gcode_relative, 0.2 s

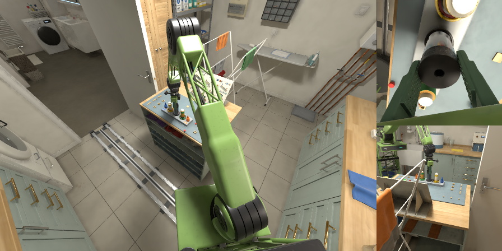R 909 172 969, 0 0 -100, 97 -25 0, 50. Base. Head -8 50. Camera 16 184 1759, 64 -9 -77, -14 -99 0

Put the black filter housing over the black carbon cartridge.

G91 G1 X0.2 Y0.3 Z-0.3 A0.0 B0.0 C-12.9 S40.6
